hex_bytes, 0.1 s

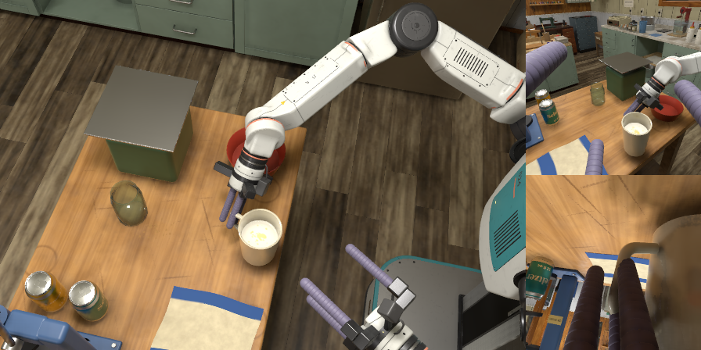R -39 1144 538, -32 76 -57, 74 58 35, 18. L 129 824 286, -68 7 73, 71 -20 68, 116. Camera 1241, 3 86 50, 100 -4 0

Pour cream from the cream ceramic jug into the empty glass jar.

80D7FC81E7C47A1772FFF8008007FF800800800000
